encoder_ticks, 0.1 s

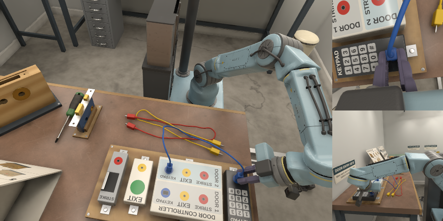R joints 55 38 -29 69 -54 102 72, 135 -554 63, -65 0 -76, 0 100 0, 14. Torso joints 315. Base. Camera -69 -793 598, -4 63 -78, 99 14 6
2669,2478,1720,2838,1430,3214,2869,14,315,0,0,2048

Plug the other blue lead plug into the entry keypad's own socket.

2671,2482,1725,2853,1442,3194,2886,0,314,0,0,2048
